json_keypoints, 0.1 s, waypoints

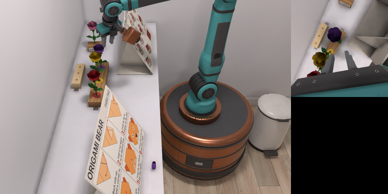R 555 -196 222, 4 -24 -97, -99 -14 0, 33. Base. Camera 1111 988 1048, -40 -62 -67, -84 55 0
{"arm": {"points": [550.5, -167.3, 338.3, 581.5, -192.3, 222.0, 528.5, -199.7, 221.8]}, "base": [0.0, 0.0, 0.000]}

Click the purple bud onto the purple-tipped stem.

{"arm": {"points": [557.4, -54.8, 329.1, 588.1, -81.0, 213.0, 535.2, -88.8, 213.1]}, "base": [0.0, -0.7, 0.001]}
